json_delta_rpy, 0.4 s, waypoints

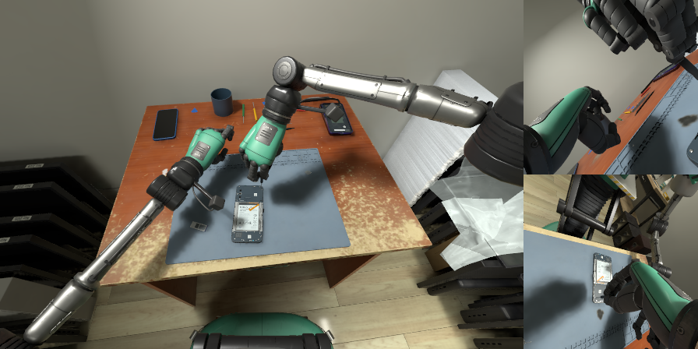R 463 -5 845, 10 6 -99, -86 50 -6, 0, tips 13 38 125, 21 48 122, 4 54 123, -9 33 67, -19 34 62. L 582 94 824, 73 -26 -63, -52 38 -76, 10, tips 17 -29 107, 18 -65 108, 6 -43 74, -10 -40 66, -21 -40 60. Base. Head 0 44. Camera 148 0 1258, 60 0 -80, 0 -100 0

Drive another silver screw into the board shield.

{"right": {"position": {"x": -0.2, "y": -0.1, "z": -0.1}, "thumb": {"thumb_x": -1.9, "thumb_y": 7.9, "thumb_z": -2.8}, "index": {"index_x": -0.4, "index_y": -1.5, "index_z": -0.5}, "middle": {"middle_x": 0.5, "middle_y": -5.0, "middle_z": -2.5}, "ring": {"ring_x": -0.2, "ring_y": 0.0, "ring_z": -0.4}, "little": {"little_x": 1.0, "little_y": 0.1, "little_z": 0.3}}, "left": {"thumb": {"thumb_x": 0.0, "thumb_y": 0.5, "thumb_z": 0.3}, "index": {"index_x": 0.1, "index_y": 0.6, "index_z": -0.1}, "middle": {"middle_x": -0.1, "middle_y": -0.1, "middle_z": 0.2}, "ring": {"ring_x": -0.1, "ring_y": -0.4, "ring_z": -0.7}, "little": {"little_x": 0.2, "little_y": 0.0, "little_z": 0.1}}, "base": {"forward": 0.0, "left": 0.1, "turn_left": 0.0}, "head": {"pan": 0.1, "tilt": 0.0}}
